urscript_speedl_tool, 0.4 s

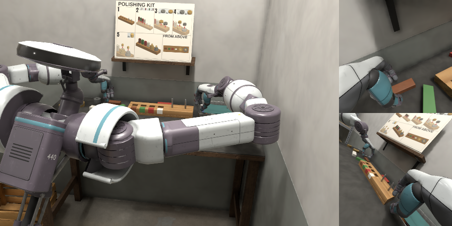R 181 673 1544, -18 93 33, -44 -38 82, 25, tips 21 35 153, 30 80 155, 5 81 154. L -343 734 1764, 24 97 -4, -16 0 -99, 48, tips 21 -24 153, 30 -92 155, 6 -92 154. Base. Camera 1582, 1 43 91, 100 -3 0

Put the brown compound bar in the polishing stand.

speedl(in_tool([0.000, 0.000, 0.000, 0.00, 0.00, 0.00]), a=5) # right
rq_move(202) # right
set_thumb([0.000, 0.000, 0.000]) # right
set_index([0.000, 0.000, 0.000]) # right
set_middle([0.000, 0.000, 0.000]) # right
speedl(in_tool([-0.004, -0.005, 0.020, 0.00, 0.00, 0.02]), a=5) # left
rq_move(151) # left
set_thumb([0.000, 0.000, 0.000]) # left
set_index([0.000, 0.000, 0.000]) # left
set_middle([0.000, 0.000, 0.000]) # left
set_base([0.000, 0.000, 0.000])
